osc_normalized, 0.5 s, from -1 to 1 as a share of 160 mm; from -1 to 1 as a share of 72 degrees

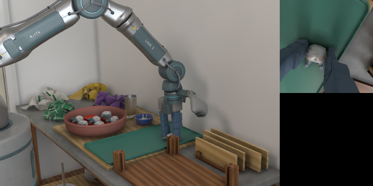R 674 -46 31, 2 -6 -100, 35 -94 6, 36. Base. Camera 49 -1374 622, 33 90 -28, 93 -36 -4

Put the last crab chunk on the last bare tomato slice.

[-0.123, 0.212, 0.408, 0.001, 0.000, 0.086, 0.21, 0.000, 0.000, 0.000]
